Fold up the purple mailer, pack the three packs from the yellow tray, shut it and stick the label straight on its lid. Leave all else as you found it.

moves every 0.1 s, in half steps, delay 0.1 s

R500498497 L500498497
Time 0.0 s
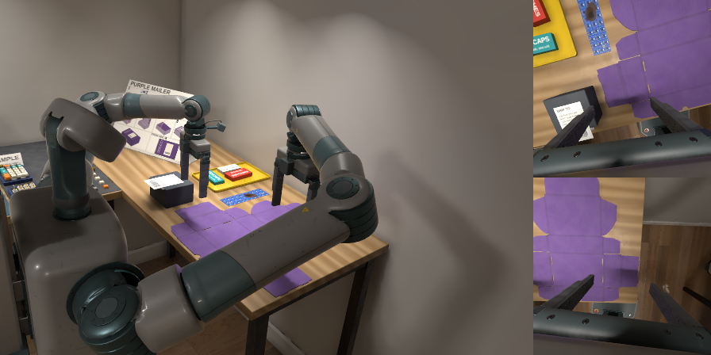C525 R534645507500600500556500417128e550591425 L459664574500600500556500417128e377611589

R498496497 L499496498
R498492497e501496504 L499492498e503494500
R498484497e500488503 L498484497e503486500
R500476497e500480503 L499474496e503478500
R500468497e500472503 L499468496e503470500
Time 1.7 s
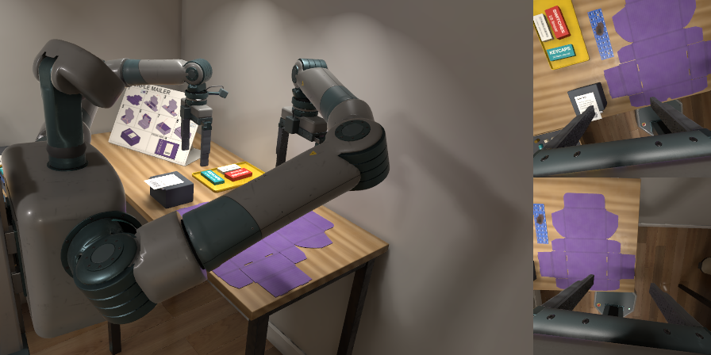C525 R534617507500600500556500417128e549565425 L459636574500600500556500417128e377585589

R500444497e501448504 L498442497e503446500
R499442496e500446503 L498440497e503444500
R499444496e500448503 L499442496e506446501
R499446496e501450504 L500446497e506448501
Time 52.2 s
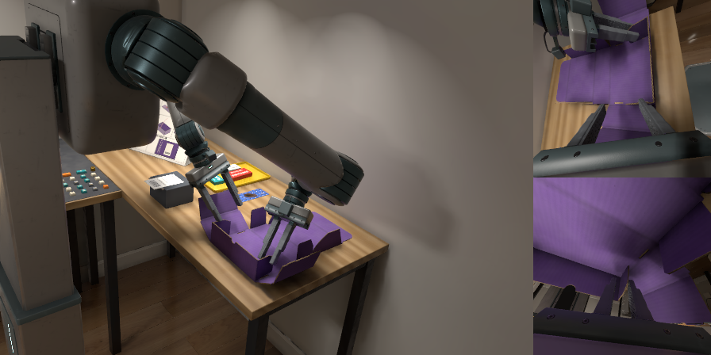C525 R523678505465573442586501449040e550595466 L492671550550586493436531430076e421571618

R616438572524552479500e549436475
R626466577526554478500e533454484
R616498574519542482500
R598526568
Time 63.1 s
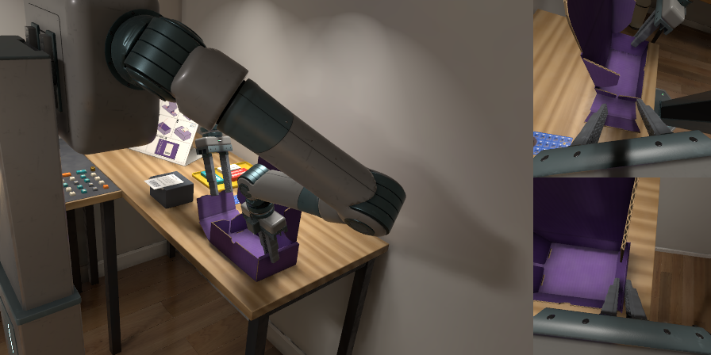C525 R525677505525594522565501424014e561589427 L483657557526588460455474415059e412550626

L438474548462438522500
L436492552462436522500
L440516549463436524500
L444536549463438524500
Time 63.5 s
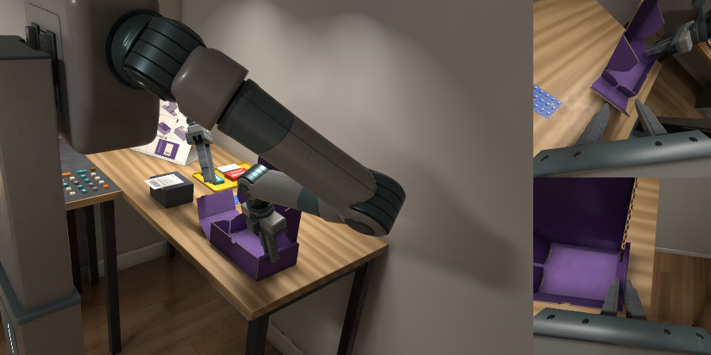C525 R526677505525594522564501424014e560589428 L473653566532581451493451413059e391549628

L453552541463438524500e426546486
L461564535464438523500e439552484
L477580523468442520500e467562483
L489594511472452516500e487576480
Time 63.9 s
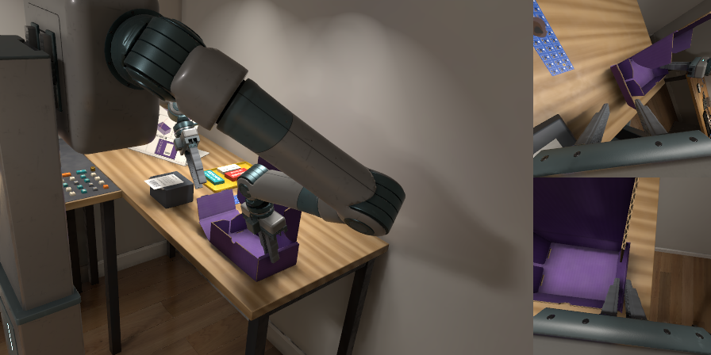C525 R526677505525594522564500424013e560589427 L465662573540575447531435431059e376556626

L498576501481468512500
L502544499
L500514497498494501500
hold
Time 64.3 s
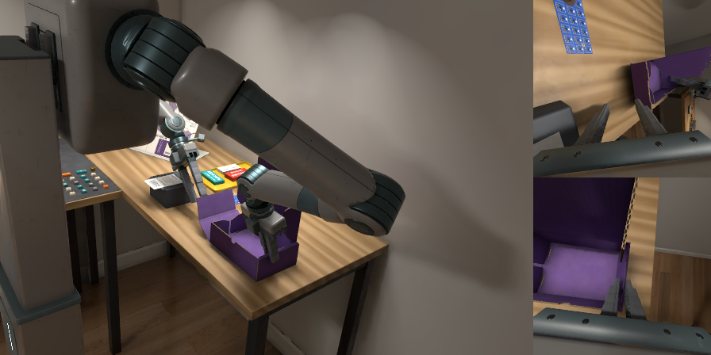C525 R526677505525594522564500424013e560589427 L465674574544572447546431445059e375566623

hold
L499498498
hold
Le487516493
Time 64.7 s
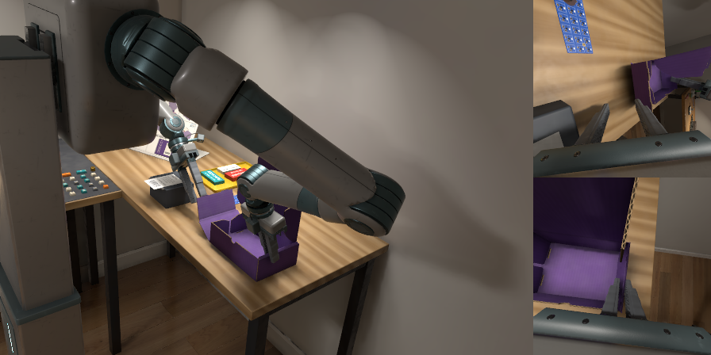C525 R526677505525594522564500424013e560589428 L464674574545572447546431445059e374567623

Le477528487
Le469534483
L499498498e471536482
Le470538480
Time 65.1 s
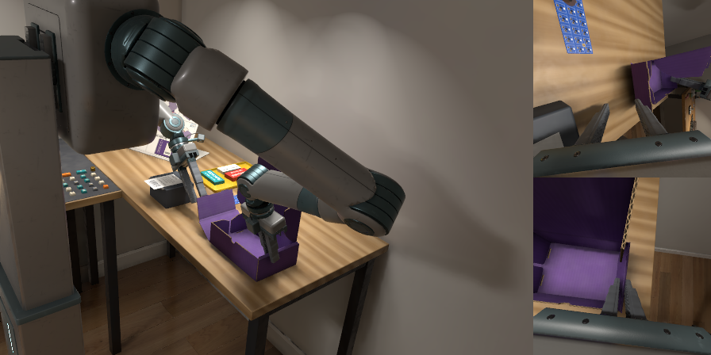C525 R526677505525594522564500424013e560589428 L464674574545572447546431445059e371570622

Le471538479
Le472540476
Le473540475
Le475542474
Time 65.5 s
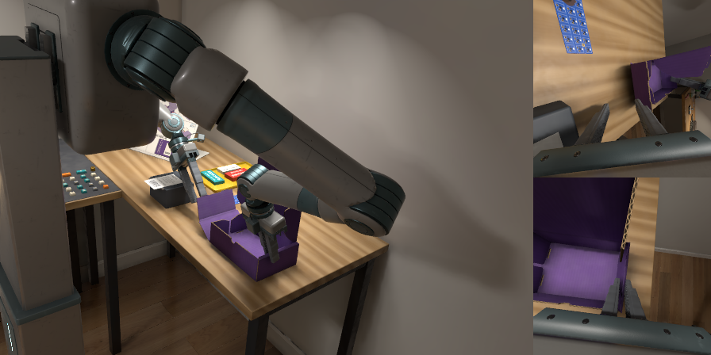C525 R526677505525594522564500424012e560589428 L465674574545572447546431445059e366576618

R499504496498500501490 Le475542474
Le476542473
Le477544470
Le480544468
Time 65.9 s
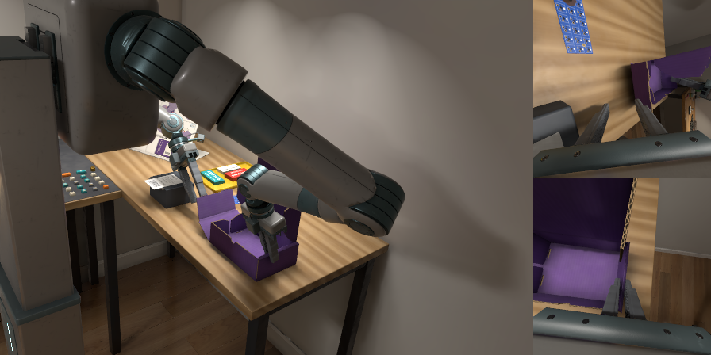C525 R526677505525594522564501423011e561589427 L464674574545572447546431445059e361583614

Le480546465
Le482548463
Le483548462
Le490540470
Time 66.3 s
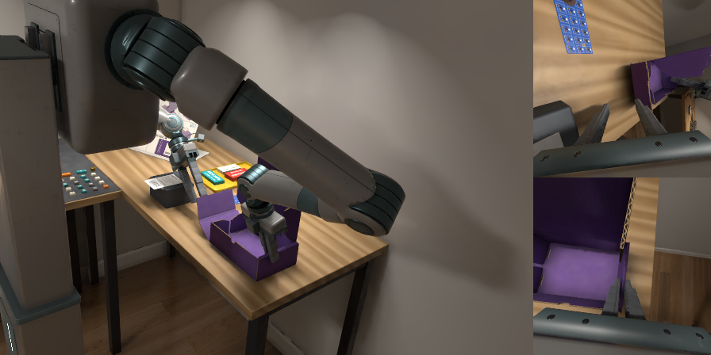C525 R526677505525594522564500423011e560589428 L464674574545572447546431445059e357590608

R499504496499500498504
hold
hold
hold
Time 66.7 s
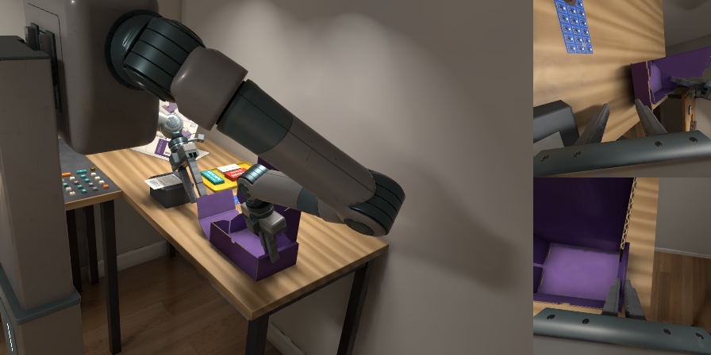C525 R526677505525594522564500423011e560589428 L464674574545572447546431445059e355595604

hold
hold
R499504496498500501500 L518508478498500497500
L537516453495500496500
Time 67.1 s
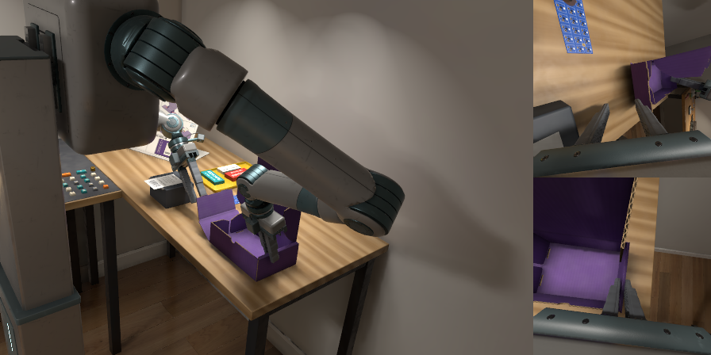C525 R526677505526594522564500423011e560590428 L465674574545572447546431445059e355595604

L556516431495500496500
L562510424498500497504
L564502423
L561496422500500500505
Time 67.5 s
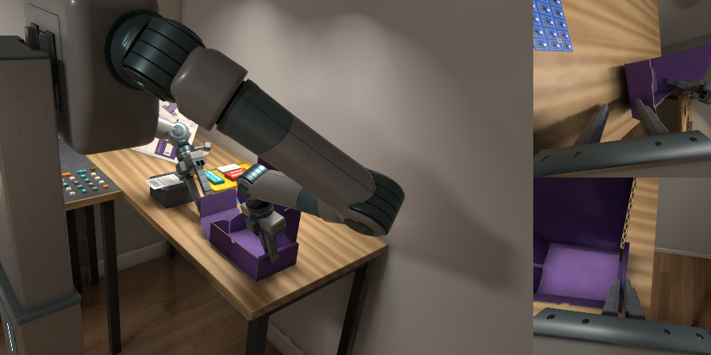C525 R526677505525594522564500423011e560590428 L474677563546570445545428447063e361601602

L556488429502500503500
L549486436508500507500
L545486440519496508500
L544490443530490510488
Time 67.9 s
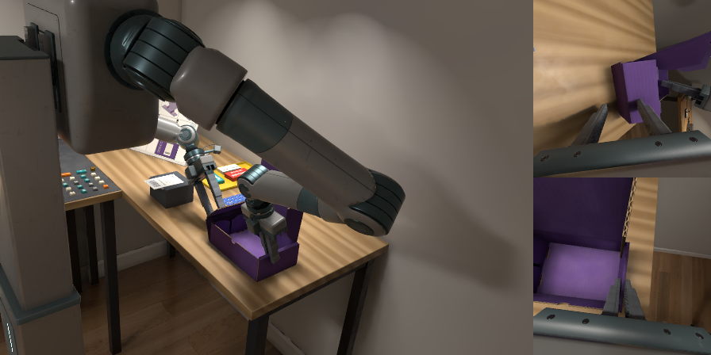C525 R526677504526594521564500423011e561589427 L483675553546571447546430445068e369607600

L537498453543486510500
L531502468553482510500
L524508479563482512489
L517514492569484517500
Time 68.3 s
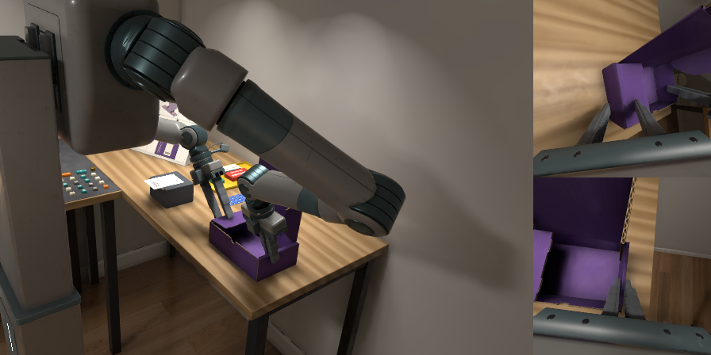C525 R526678504525594521564500424010e561589428 L489674545545584469554447434045e378613595

L506518505571488523490
L498516514568492528500
L494514515555496528490
L490510513540498522490
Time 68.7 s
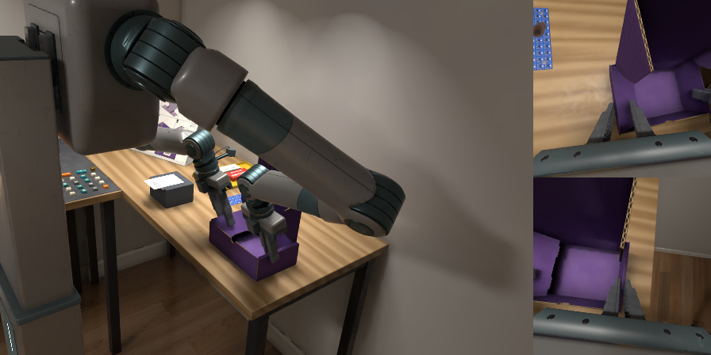C525 R526678504525594521564500423010e560589428 L491677545533594508563484424026e394622585

L492506509524498514490
L492504506512498509482e525498496
Le512496503
R498504497500500500504 L497502502501502502500
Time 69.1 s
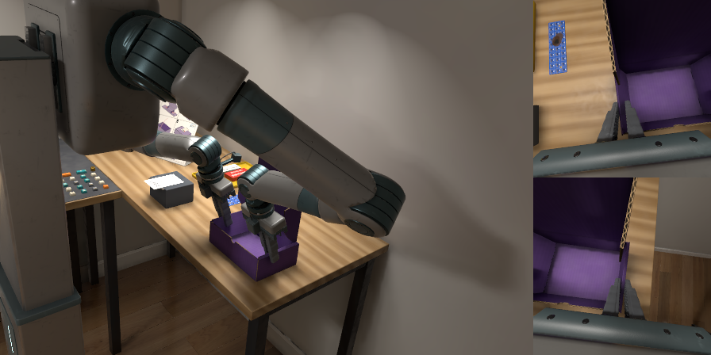C525 R526678504525594521564500423010e560589428 L490677546525594521565500424015e404624581

hold
hold
L496502501
hold
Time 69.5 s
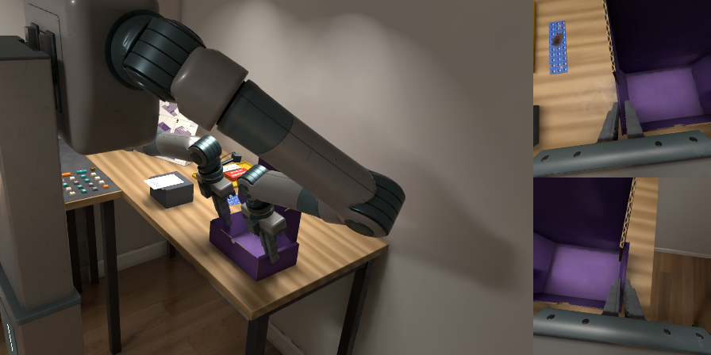C525 R526678504525594522564500423010e560590428 L490677546525594521565500424014e404624581

hold
hold
hold
hold
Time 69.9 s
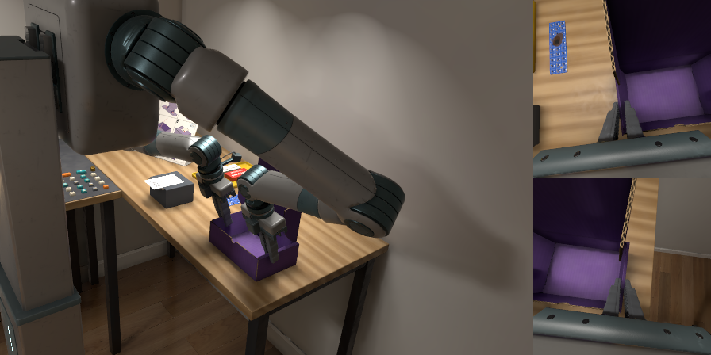C525 R526678504526594522564500423010e560590427 L490677546525594521565500424013e404624581

R501502494497494500500 L495502504501508502500
R504502492493482498500 L492502509504518505500
R510502487487466490510 L488502517512536509510
R521500481481448479508 L482500526524554514504
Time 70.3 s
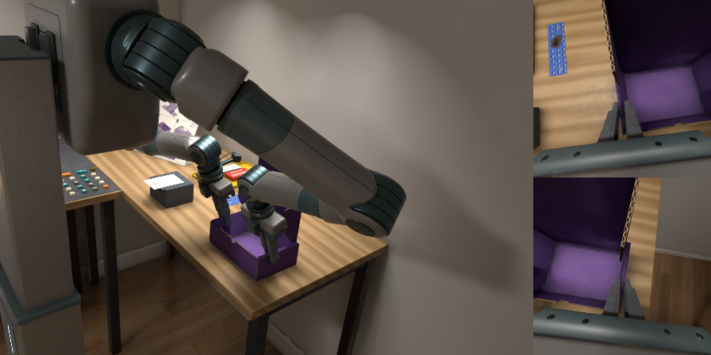C525 R526678504525594523568500426010e561589427 L490677547526594521562500421018e404623582

R527496482475434471516e520462532 L486496534533568520512
R537492479469428463500e522456548 L485492542541574524500
R533490487464424460520 L493490536545578528520
R537490489460424455500 L497490538550576532500
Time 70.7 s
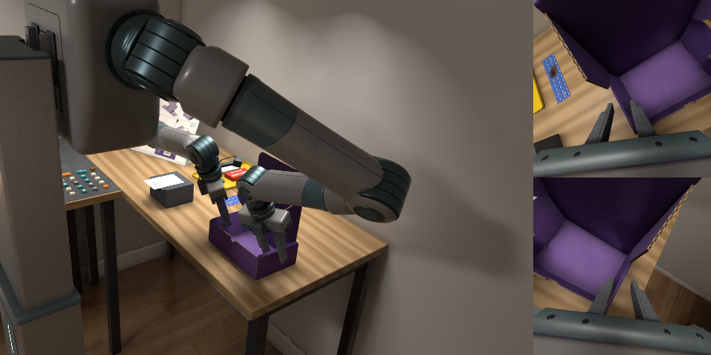C525 R529677504531592523588481457054e563584432 L489677550527592527527520406054e408618588

R523490500458424456515 L504490522549576533515e581454523
R514496499456424456500 L502496516550576535500e584454513
R498502501458430462494e490490591 L503502500543570533494e578462506
R498508497463438468500e487504561 L497508500536562530500
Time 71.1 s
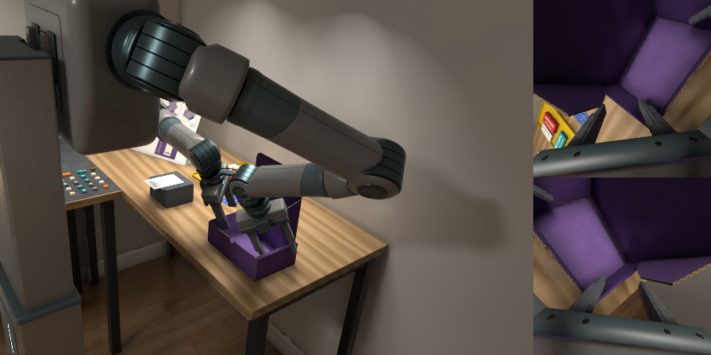C525 R530675507541588522590457504076e565579445 L492675551528588538481544412075e420611592

R501510489472454476492e489508534 L491510505527546525493
R506510485e492506516 L487510510519528518500
R512506480486488488500
R516504478 L482504519
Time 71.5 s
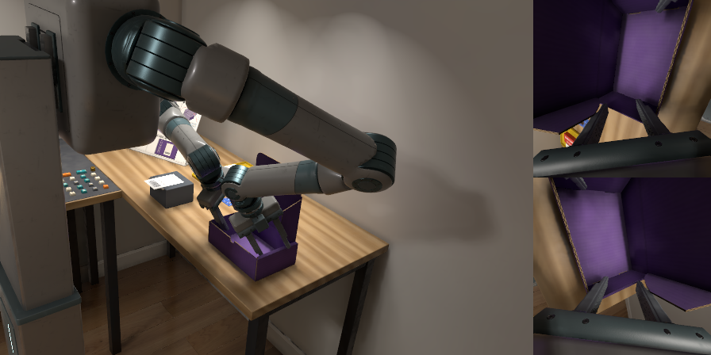C525 R528675509544587523581450530065e563580453 L494675548530586540457550425065e428607592

L483502521507502509500
R518502478488500494500 L484502522506500511500
R517508479 L486508521
R512520480 L483520518
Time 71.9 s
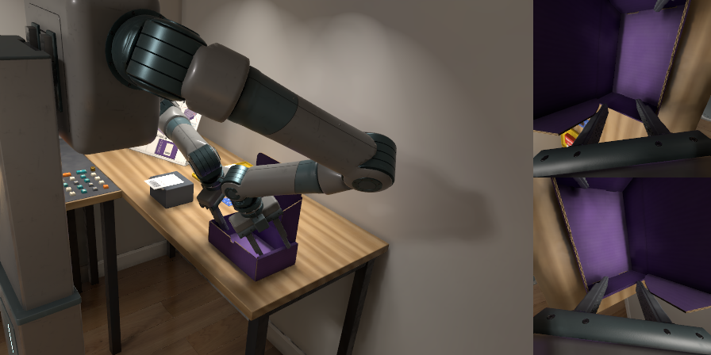C525 R528675508544587523581451531065e563580453 L494675548530587539455549425065e428606592

R509530483489500493495 L483530513507500509495
R508540484 L486538511
R509542485 L487542510
hold
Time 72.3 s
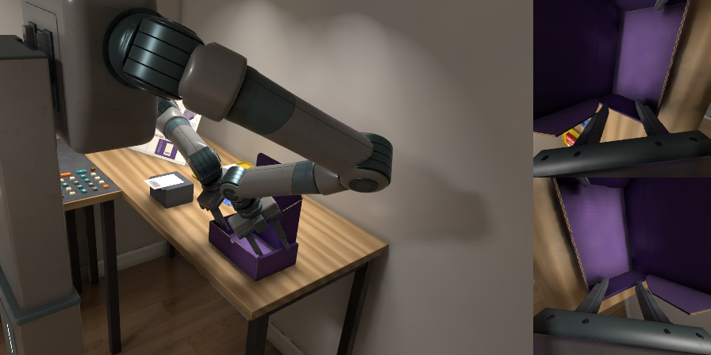C525 R528677509546586522580449531062e562581454 L494676549530586542456551427062e429607591

hold
L486536508
hold
R508534484
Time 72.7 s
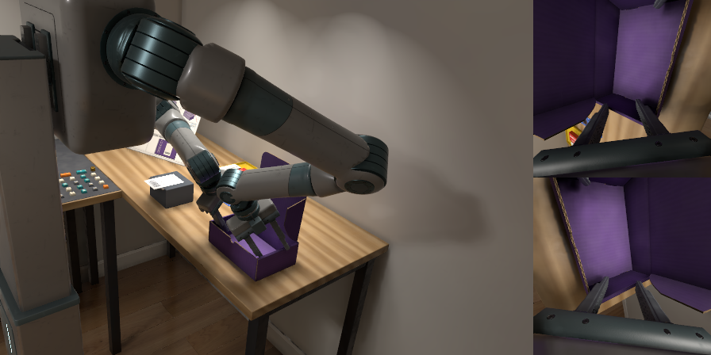C525 R528677509548585523579447531063e561582455 L494676549531584545456554428063e430608590

hold
hold
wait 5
L483520511
L479508516
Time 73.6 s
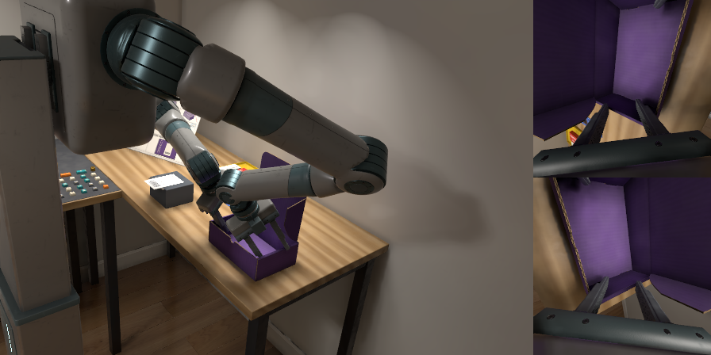C525 R528677509549584523579446531063e561583456 L494677549531584545456554428063e430608590

L478502517
L478500517
hold
hold
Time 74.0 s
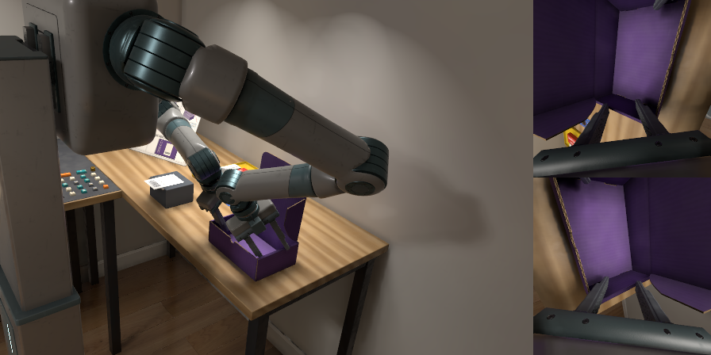C525 R528677509549584523579446531063e561583456 L494676549530586542455551427062e429607592

L481510515
L483520514
L486528511
L487536510
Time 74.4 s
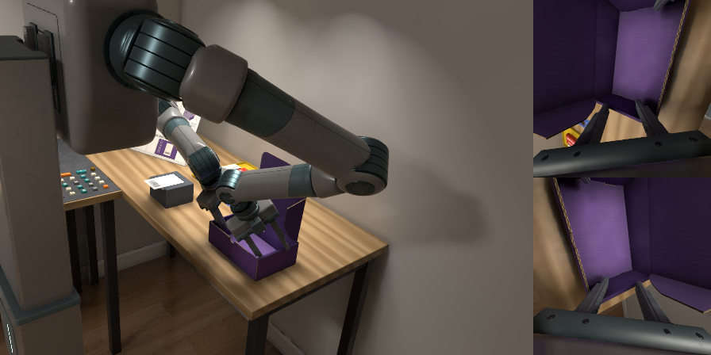C525 R528677509549584523578446531063e561583456 L494676549530586541455551426061e428607592

L487538510
L486536511
hold
hold
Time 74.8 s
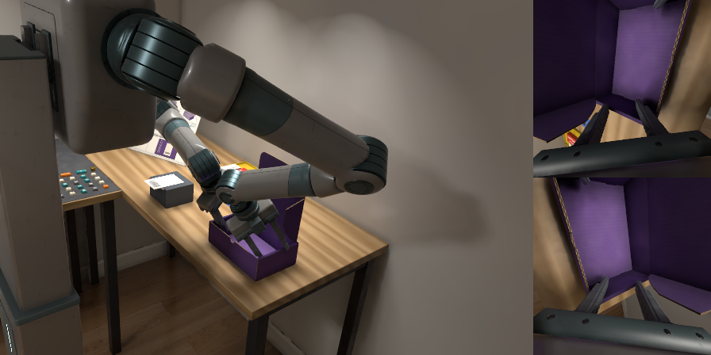C525 R528677509549584523578446531063e561583456 L494677549530585543456552427062e429608591

hold
hold
hold
R498512497 L494512499
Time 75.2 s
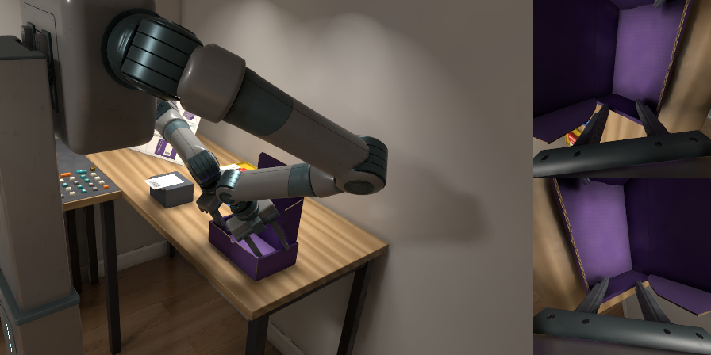C525 R528677509549584523578446531063e561583456 L494677549530585544456553428062e429608590

R488492504489500509500 L501490489e519492498
R480472500495500516500 L495470481486498508500e510486510
R471454492501502524494 L485452474478496502494
R463442475506506528500e530456451 L468444469472494496500
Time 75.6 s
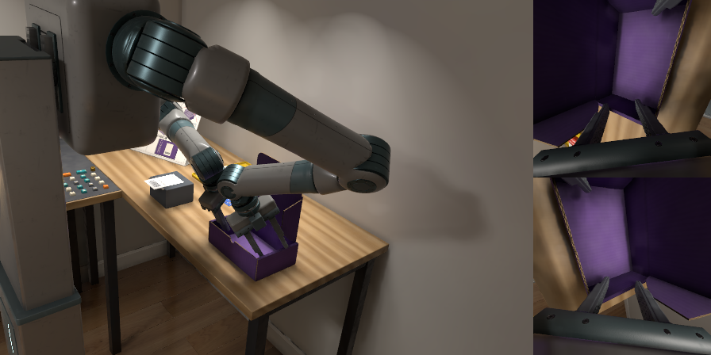C525 R527675510545587521581451531060e561582457 L494674548527587541455549425060e431608590

R462440464508508529500e530454441 L457442470471490495500
R489440443501502527500 L445442510475484494500
R529440427490494526500 L437444562481476495500
R566430439479484529500 L452458611485468491500
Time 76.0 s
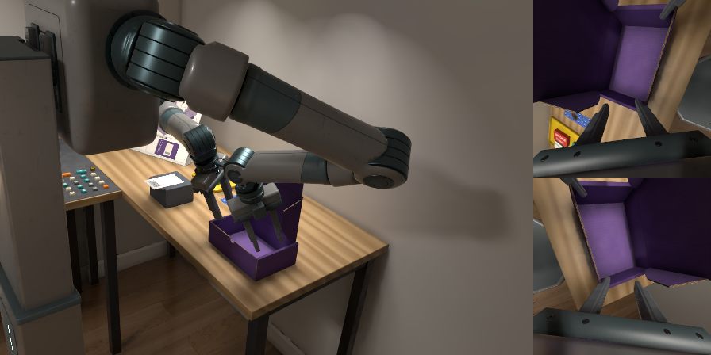C525 R523664502531593522589464528056e567574447 L487664545528592529462538416056e424606596

R583422466471478535510 L473472635487460490500e394448572
R587416501469474539500 L493486645487456490500e404448562
R586416527468474540500e514384476 L503490644486454488508e417450549
R586418545468474540500e506428508 L510494647486452488500e424456539
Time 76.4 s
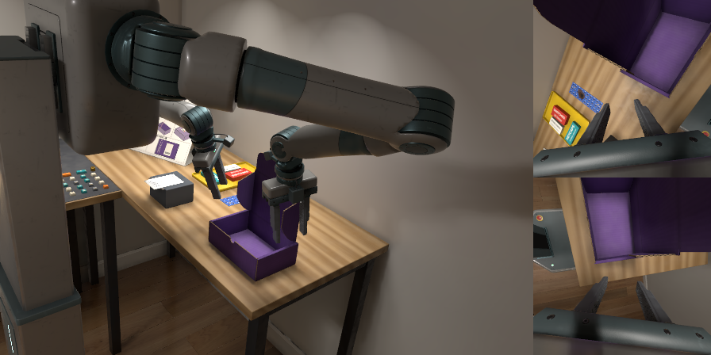C525 R536652497510599509589487544066e574549431 L483659568526593527485532406056e406598608

R585422561467474543500 L512496650487452487500e432458533
R581428571467472543500 L515498650487452487500
R576434578469472542500 L514502649487454487500
R560446570474476535500 L514506646486454488500
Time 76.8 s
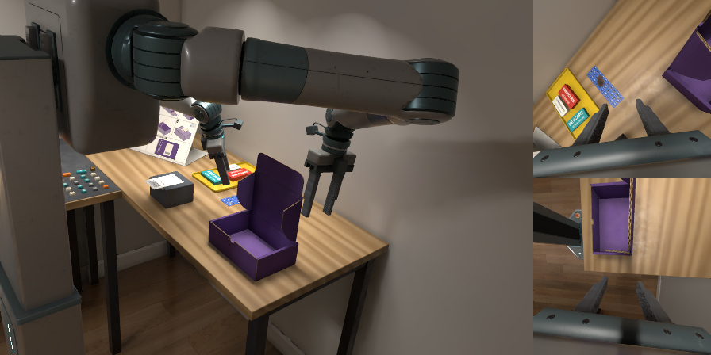C525 R552639507486598489581518556066e575538436 L485659593525593527514524404064e394590614

R536464546484486522500 L516510647485454487500
R512484519493494511500 L515516650486452485500
L517520652486450485500
R498498494 L515528650486448485500
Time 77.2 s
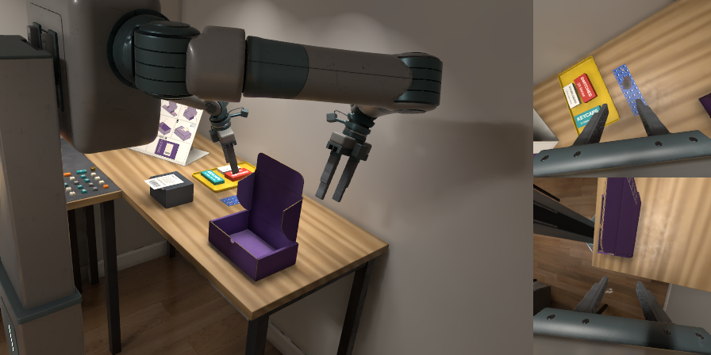C525 R558633515474594478572534560066e573538450 L488661619525594525541513410064e388587616

L517536649485448487500e529504498
L518544651489454489500e543506497
L519546652491470492500
L516542632496484495500
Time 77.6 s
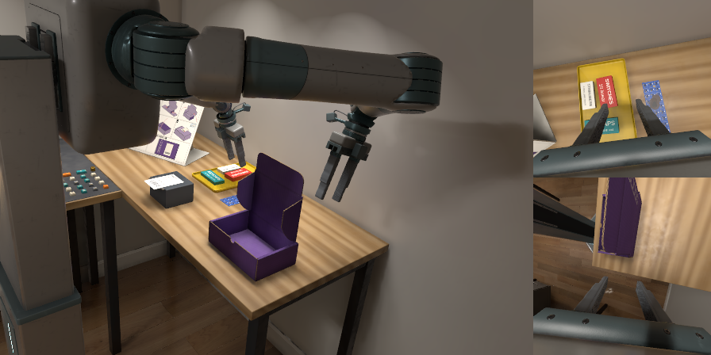C525 R558633515474594478572534560066e573538450 L491668645524594523566502425064e391587616

L508526582
L503510533
L501500504
hold
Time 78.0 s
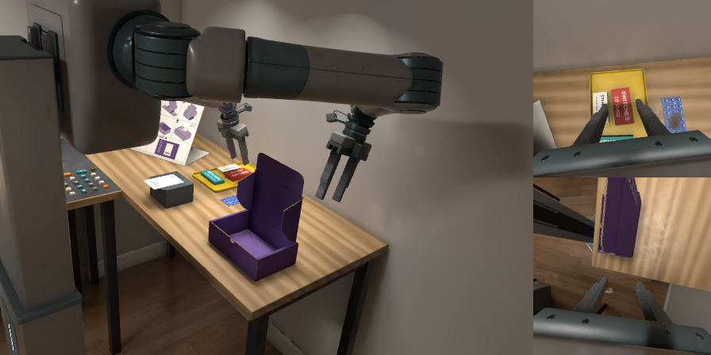C525 R558633515474594478572534560066e573538450 L493672660525594523570499428064e398587616

hold
hold
hold
R499500498
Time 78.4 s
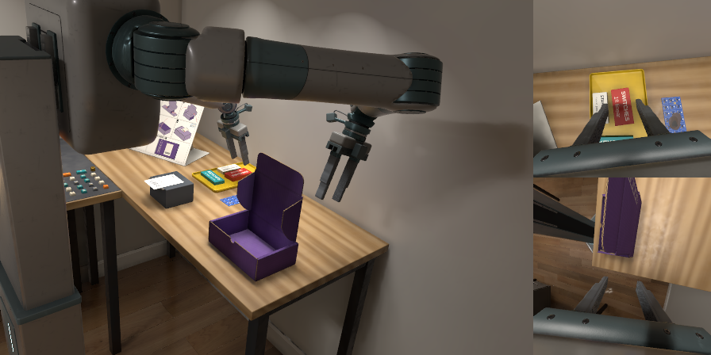C525 R558633515474594478572534560066e573538450 L493672660525594524569500428064e398587615

R499500496 L502498496
hold
hold
hold
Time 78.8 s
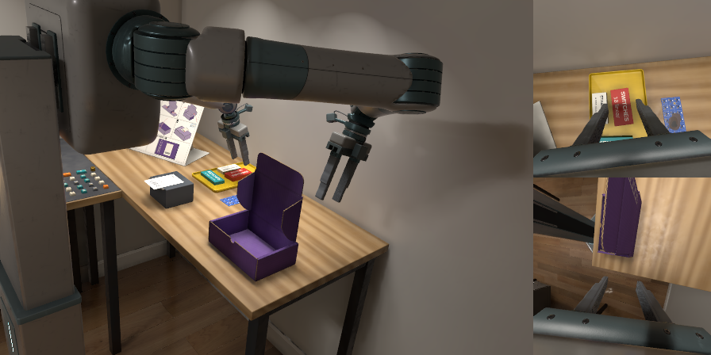C525 R558633515474594478572534560066e573538450 L493672659525594524569500428064e398587615

L496534495
L494570495500502500500
L492586493
L495572496
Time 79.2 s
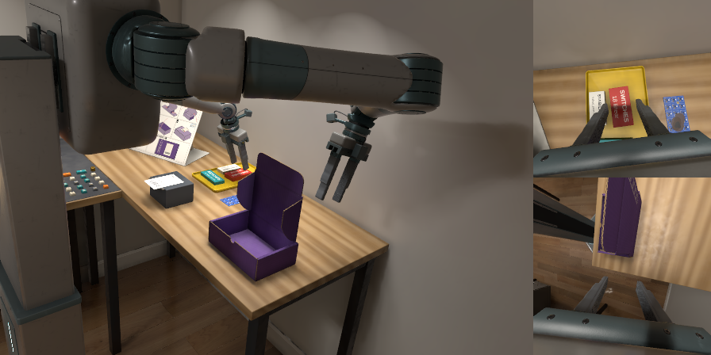C525 R558633515474594478572534560066e573538450 L493679659525594523569500428064e399590614

L498548497
L498526497
L498512497
hold
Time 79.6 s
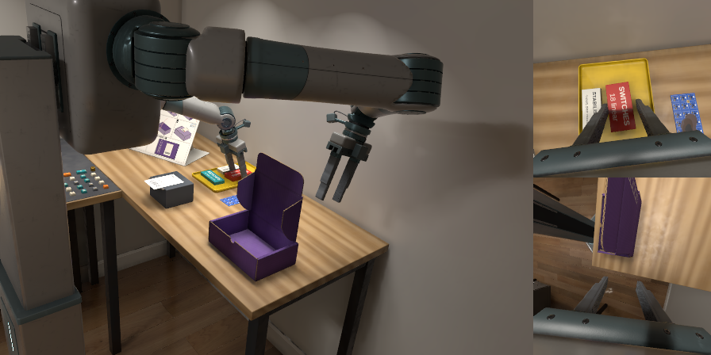C525 R558633515474594478572534560066e573538450 L493688659525594523569500427064e402594611

hold
hold
L499498498502500499497
L499496498502500499496
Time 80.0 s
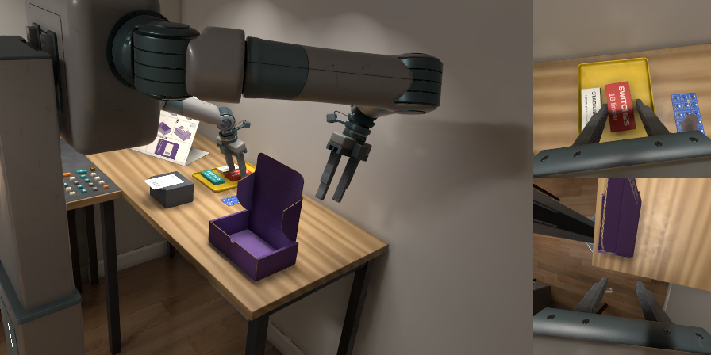C525 R558633515474594478572534560066e573538450 L492688659525594523569500427062e402595611

L499496498500500500497
hold
L500498497500500500497
hold
